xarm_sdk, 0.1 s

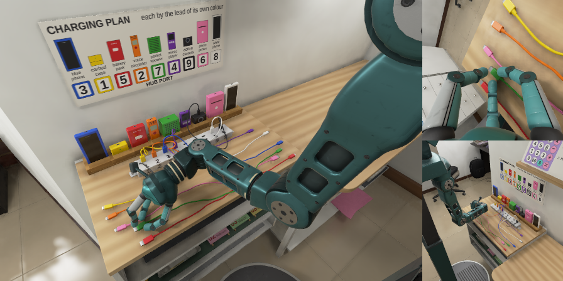R 361 265 26, -3 61 -79, 5 -79 -61, 21, tips 0 -19 152, 17 10 152, -16 10 153. Base. Camera 10 283 592, 61 -42 -67, -55 -83 1
arm.set_servo_cartesian([361.2, 264.6, 25.7, -142.2, -0.2, 3.4])
arm.set_gripper_position(123)
arm.move_thumb(0.0, -18.7, 152.3)
arm.move_index(16.6, 9.6, 152.4)
arm.move_middle(-16.5, 9.5, 152.7)
base.move(0.0, 0.0, 0.0)

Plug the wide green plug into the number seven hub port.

arm.set_servo_cartesian([357.7, 265.7, 23.7, -141.4, -0.1, 3.2])
arm.set_gripper_position(125)
arm.move_thumb(0.0, -19.1, 152.1)
arm.move_index(16.4, 10.1, 152.4)
arm.move_middle(-16.1, 9.9, 152.7)
